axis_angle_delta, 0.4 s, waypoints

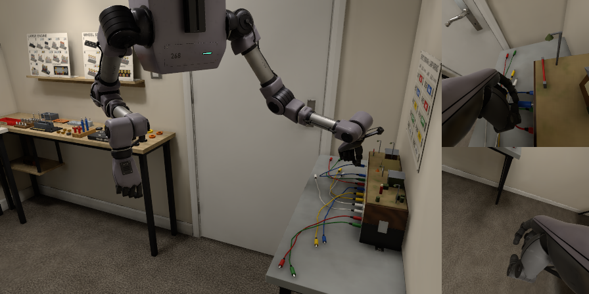R 89 -279 137, -48 -4 -87, 87 1 -49, 10, tips 15 29 108, 22 64 110, 5 43 74, -11 40 66, -27 38 59. L 384 570 96, 25 4 -97, 85 -48 20, 0, tips 14 -38 108, 21 -52 110, 5 -45 63, -12 -43 56, -28 -40 51. Base. Camera 1040 -560 646, -77 53 -35, 58 82 -3

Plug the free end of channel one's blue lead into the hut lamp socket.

right position: 0.0 0.0 0.0; gripper: 1.1; thumb: 0.0 0.0 0.0; index: 0.0 0.0 0.0; middle: 0.0 0.0 0.0; ring: 0.0 0.0 0.0; little: 0.0 0.0 0.0
left position: 0.7 0.4 0.2; rotation: 0.85 -0.50 -0.14 0.1; gripper: 0.0; thumb: 0.2 -0.6 -0.2; index: -0.1 0.6 -0.3; middle: 0.0 0.0 0.0; ring: 0.0 0.0 0.1; little: 0.0 0.0 0.0
base: 0.0 0.0 0.0
